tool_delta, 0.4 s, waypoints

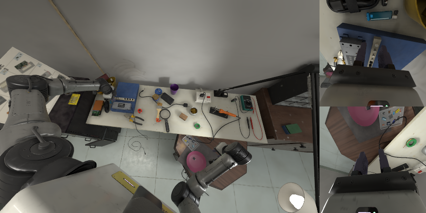R 353 698 -14, 0 100 0, -61 0 79, 30. L -379 778 398, 0 100 0, 10 0 99, 33. Base. Head 32 68. Camera 867, 0 93 38, 100 0 0

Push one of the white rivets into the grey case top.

R500500500 L510508501500500500486 B500500500 E499500
